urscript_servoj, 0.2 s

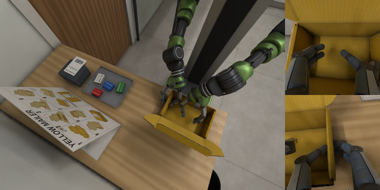R joints -11 -15 97 49 -42 59, 514 -105 29, 72 -3 -69, -2 -100 2, 10, tips 0 -19 143, 12 7 146, -12 9 142. L joints -25 -2 95 24 -54 91, 537 22 45, 56 10 -82, -2 -99 -14, 40, tips 0 29 145, 12 -28 147, -12 -28 147. Torso joints 718. Base. Camera 772 -70 670, -34 -24 -91, -49 87 -5
servoj([-0.1857, -0.2586, 1.6957, 0.8499, -0.7416, 1.0249]) # right
rq_move(234) # right
set_thumb([0.000, -0.019, 0.143]) # right
set_index([0.012, 0.007, 0.146]) # right
set_middle([-0.012, 0.009, 0.142]) # right
servoj([-0.4283, -0.0436, 1.6529, 0.4223, -0.9495, 1.5909]) # left
rq_move(173) # left
set_thumb([0.000, 0.029, 0.145]) # left
set_index([0.012, -0.028, 0.147]) # left
set_middle([-0.012, -0.028, 0.147]) # left
set_torso([0.718])
set_base([0.000, 0.000, 0.0000])

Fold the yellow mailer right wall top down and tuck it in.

servoj([-0.1859, -0.2590, 1.6957, 0.8513, -0.7416, 1.0234]) # right
rq_move(255) # right
set_thumb([0.000, -0.002, 0.136]) # right
set_index([0.012, -0.014, 0.135]) # right
set_middle([-0.012, 0.002, 0.139]) # right
servoj([-0.3635, -0.0856, 1.7404, 0.5864, -1.0590, 1.2528]) # left
rq_move(193) # left
set_thumb([0.000, 0.024, 0.145]) # left
set_index([0.012, -0.023, 0.147]) # left
set_middle([-0.012, -0.023, 0.147]) # left
set_base([0.000, 0.000, -0.0002])
